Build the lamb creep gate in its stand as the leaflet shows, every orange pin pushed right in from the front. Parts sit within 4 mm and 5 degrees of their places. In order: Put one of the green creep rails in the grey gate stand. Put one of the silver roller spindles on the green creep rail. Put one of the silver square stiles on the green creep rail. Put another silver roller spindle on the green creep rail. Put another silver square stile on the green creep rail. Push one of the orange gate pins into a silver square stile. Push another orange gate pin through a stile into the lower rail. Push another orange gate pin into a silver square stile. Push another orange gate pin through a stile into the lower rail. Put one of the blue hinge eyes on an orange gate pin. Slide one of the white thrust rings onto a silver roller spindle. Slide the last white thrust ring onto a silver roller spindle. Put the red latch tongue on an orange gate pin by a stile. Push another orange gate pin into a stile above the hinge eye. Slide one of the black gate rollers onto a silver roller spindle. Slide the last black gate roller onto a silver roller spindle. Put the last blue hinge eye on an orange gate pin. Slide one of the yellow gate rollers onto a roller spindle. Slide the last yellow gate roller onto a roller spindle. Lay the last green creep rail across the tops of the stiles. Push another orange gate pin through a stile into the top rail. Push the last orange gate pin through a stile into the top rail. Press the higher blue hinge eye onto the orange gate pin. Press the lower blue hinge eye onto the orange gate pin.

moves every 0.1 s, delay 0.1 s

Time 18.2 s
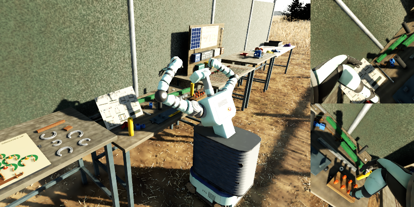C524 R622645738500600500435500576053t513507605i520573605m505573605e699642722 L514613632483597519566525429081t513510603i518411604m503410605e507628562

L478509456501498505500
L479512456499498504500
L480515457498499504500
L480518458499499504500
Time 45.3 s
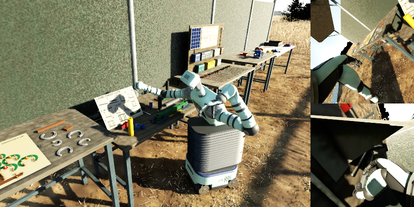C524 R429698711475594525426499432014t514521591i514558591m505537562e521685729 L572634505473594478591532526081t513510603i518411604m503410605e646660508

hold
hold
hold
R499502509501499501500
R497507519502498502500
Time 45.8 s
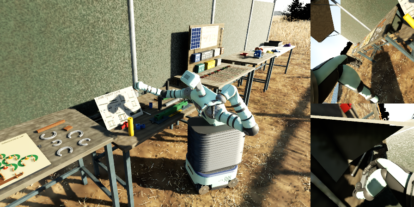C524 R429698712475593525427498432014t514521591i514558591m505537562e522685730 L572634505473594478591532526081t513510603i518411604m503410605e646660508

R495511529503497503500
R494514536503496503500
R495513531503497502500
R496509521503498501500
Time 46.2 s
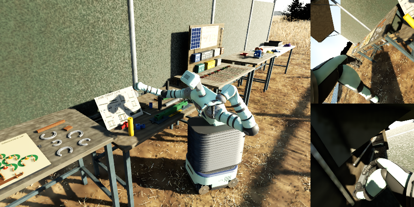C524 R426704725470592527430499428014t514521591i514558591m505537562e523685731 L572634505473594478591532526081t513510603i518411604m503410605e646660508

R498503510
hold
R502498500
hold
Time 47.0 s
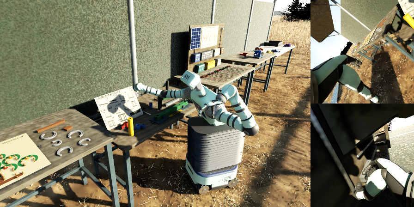C524 R425710729470591529431500428014t514521591i514558591m505537562e524688731 L572634505473594478591532526081t513510603i518411604m503410605e646660508

R500521502
R501515501
R501509500
R501504500
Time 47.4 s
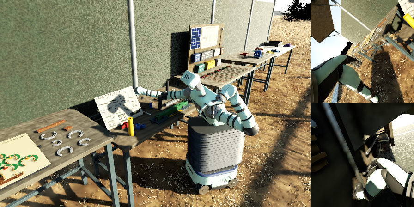C524 R425719730469590529431500428014t514521591i514558591m505537562e524691730 L572634505473594478591532526081t513510603i518411604m503410605e646660508

hold
Rt501500500
hold
Rt501503500i500498500
Rt501505500i500496500
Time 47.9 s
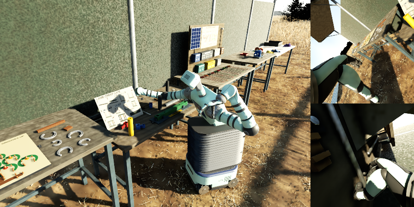C524 R425719730469590529431499428014t514521590i514558591m505537562e524691730 L572634505473594478591532526081t513510603i518411604m503410605e646660508

hold
Ri501496501
Ri500496501
Ri500496500
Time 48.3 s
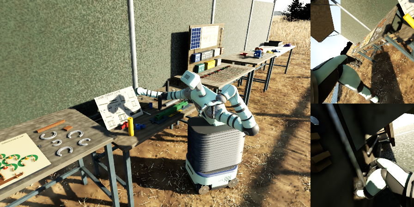C524 R425719730469590529431499428007t514526590i515554591m505537562e524691730 L572634505473594478591532526081t513510603i518411604m503410605e646660508

Rt500502500i500495500
Rt500502500
Rt500503500i500496500
Ri500496500
Rt500503500i500501500
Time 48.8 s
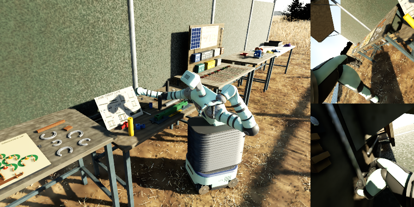C524 R425719730469590529431499428002t514529590i515550591m505537562e524691730 L572634505473594478591532526081t513510603i518411604m503410605e646660508

Rt501501499i501497499
Rt501505497i501493497m500500497
Rt502508495i502490495
Rt501508496
Rt501509496i502490496m500500497
hold
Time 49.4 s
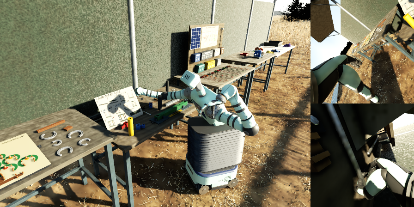C524 R425719730469590529431499428001t515529589i516549591m505537559e524691730 L572634505473594478591532526081t513510603i518411604m503410605e646660508

Rm500500497
Rt501510496i501490495m500500497
hold
hold
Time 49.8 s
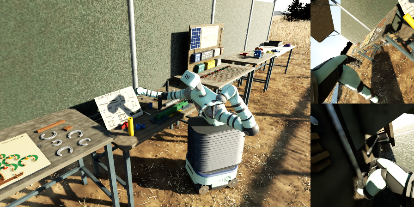C524 R425719730469590529430499428001t515529590i517549591m505537555e524691730 L572634505473594478591532526081t513510603i518411604m503410605e646660508

Rm500501498
R501499501501500500500
R499492503503500502500
R497481505505500504500
R494466508507500508500t500506497i499493496m500500499
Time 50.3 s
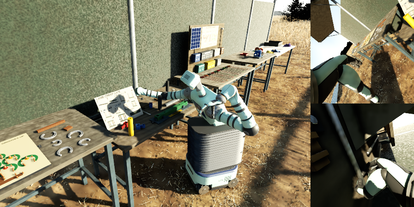C524 R424717731467589532430500428001t516530590i518548592m505538553e524690731 L572634505473594478591532526081t513510603i518411604m503410605e646660508

R492456509510499511500t500503498i499495498
R491454509511499512500t500505497i499494497
R492454508511500512500t501506497i501493496
R495455506511501512500t501508496
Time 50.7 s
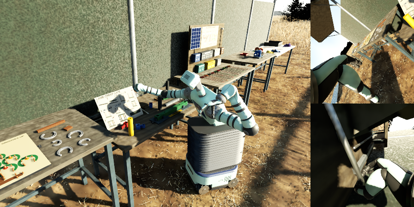C524 R419699735454577544431500428002t515529590i515548592m505538552e524684733 L572634505473594478591532526081t513510603i518411604m503410605e646660508

R498454503511500512500t501509496i502491495
R499454502512500513500t501510495i501490494
R499456502512500513500
R500458501511500513500
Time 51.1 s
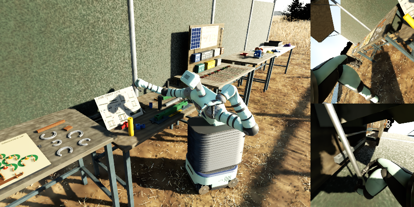C524 R417679737441558557431500428002t515529590i515548592m505538552e525680735 L572634505473594478591532526081t513510603i518411604m503410605e646660508

R502460499511500513500t501510495
R503462499512500513500
R503463499512500513500
R504466497511500513500
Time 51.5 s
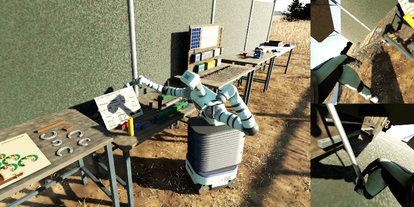C524 R417661738432534565431500428001t515529590i515548592m505538552e526677737 L572634505473594478591532526081t513510603i518411604m503410605e646660508

R505469496511500512500
R507471495512500512500
R510474493512500513500
R513477490511500513500
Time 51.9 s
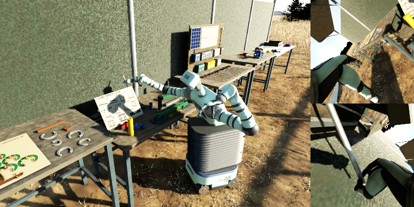C524 R419647736428509569431500428001t515529590i515548592m505538552e528677739 L572634505473594478591532526081t513510603i518411604m503410605e646660508

R515479488511500513500
R518482484512500513500
R521485481512500513500
R525489478511500512500e505522498
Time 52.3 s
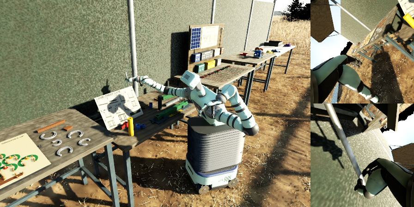C524 R426638729429482568431500428001t515529590i515548591m505538552e531682741 L572634505473594478591532526081t513510603i518411604m503410605e646660508

R528490476511500512500e504523497
R526485478510500511500e502514498
R520477483507500508500e498501498
R512463491504500505500
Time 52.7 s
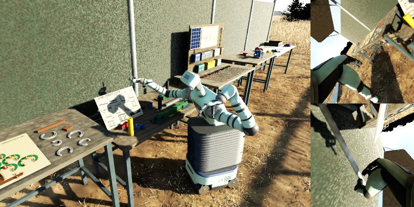C524 R436633719433460563431500428001t515529590i515548591m505538552e532687741 L572634505473594478591532526081t513510603i518411604m503410605e646660508

R505457497
R502471500
R501489501
hold
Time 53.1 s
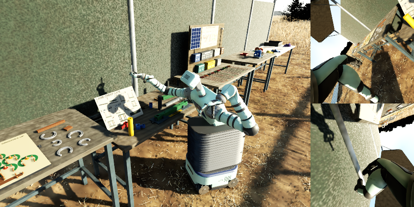C524 R438619717435457562431500428001t516529590i515548591m505538552e530680741 L572634505473594478591532526081t513510603i518411604m503410605e646660508

hold
hold
hold
hold
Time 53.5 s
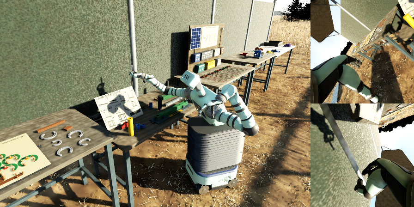C524 R438619717435457562431500428001t515529590i515548591m505538552e530680741 L572634505473594478591532526081t513510603i518411604m503410605e646660508

R502498499
hold
hold
hold
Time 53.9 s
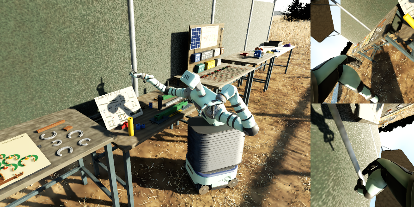C524 R438619717435457562431500428001t516529590i515548591m505538552e530680741 L572634505473594478591532526081t513510603i518411604m503410605e646660508

R504491505
R508483509
R513475513500499500500
R517471516t500509496i502490494
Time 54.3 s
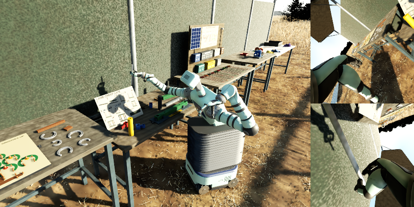C524 R440615719434457562431500427001t516529590i515548591m505538552e532675744 L572634505473594478591532526081t513510603i518411604m503410605e646660508

R517476513500499500500
R514483509499499500500
R508490505
hold
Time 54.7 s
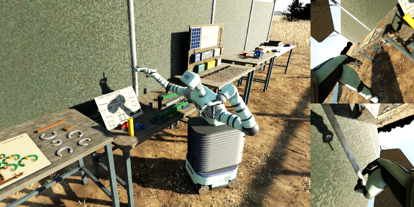C524 R446607724433458561432500426001t515529590i516548591m505538552e536670748 L572634505473594478591532526081t513510603i518411604m503410605e646660508

hold
hold
hold
B499504496
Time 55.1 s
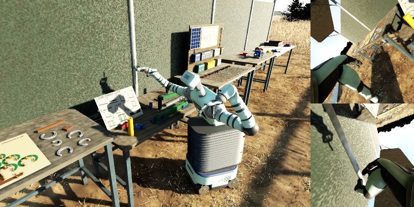C524 R446607724433458561432500426001t515529590i516548591m505538552e536670748 L572634505473594478591532526081t513510603i518411604m503410605e646660508

R502498500 B498512489
B496521480
B495529472
B494536465
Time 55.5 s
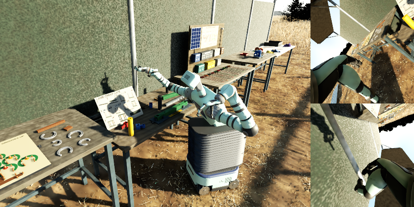C524 R453607727436458564429500429001t515529590i516548591m505538552e546670745 L568634503472594479592532522081t513510603i518411604m503410605e642660500

B493543459
B492550453
B492556448
B491560443
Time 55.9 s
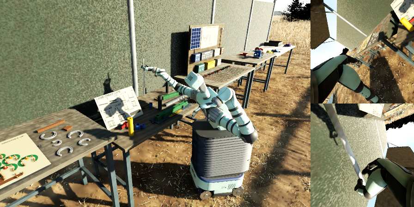C524 R474607732445458572420500440001t515529590i516548591m505538552e569670737 L558634494470594483594532509081t513510603i518411604m503410605e629660480

B491563440
B491566437
B491567436
B490567436
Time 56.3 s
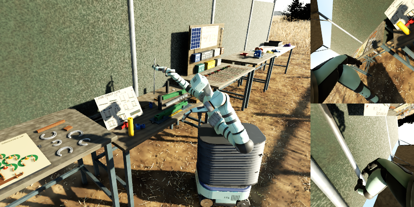C524 R504607734460458581410500456001t515529590i516548591m505538552e599670720 L541634484467594489594532491081t513510603i518411604m503410605e608660457

B490567437
B491565438
B491562440
B492558444
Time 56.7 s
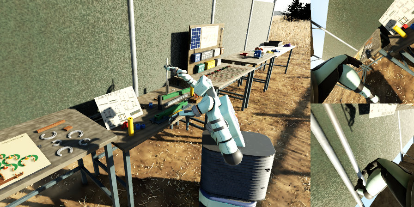C524 R534606729477458588403500474001t515529590i516548591m505538552e625670698 L523634477465594496591532473081t513510603i518411604m503410605e583660438

R501498501500500500500 B492553450
B493547455
B493541461
B494534468
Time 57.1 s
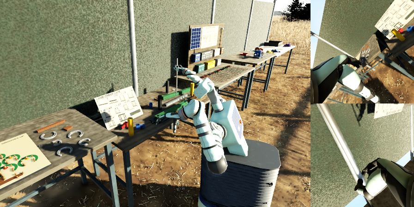C524 R557606722490458590401500489001t515529590i516548591m505538552e641669679 L507634475465594501586532460081t513510603i518411604m503410605e563660428

B496526475
R503499501 B497517483
B498509491
hold
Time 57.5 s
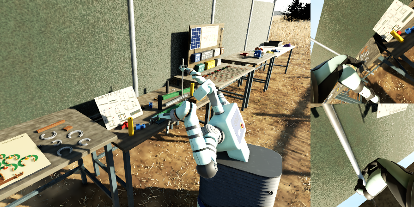C524 R566606718496458590400500496001t515529590i516548591m505538552e647670671 L500634474466594503583532454081t513510603i518411604m503410605e554660424

hold
hold
hold
hold
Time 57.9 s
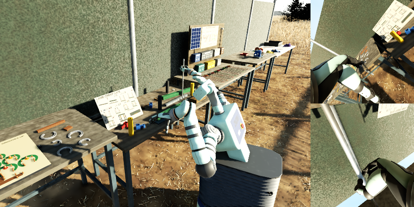C524 R567607718497458591400500496001t515529590i516548591m505538552e647670671 L500634475465594503583532454081t513510603i518411604m503410605e554660424

hold
hold
R503499492
R505501483500499500500
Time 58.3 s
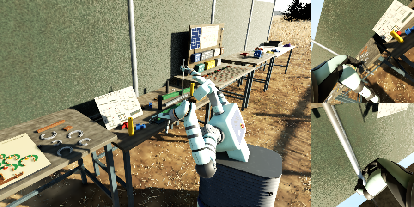C524 R567607718497458591400500496001t515529590i516548591m505538552e647670671 L500634475465594503583532454081t513510603i518411604m503410605e554660424

R506503474
R506505468500498500500
R505509468500497500500
R504513471500497500500
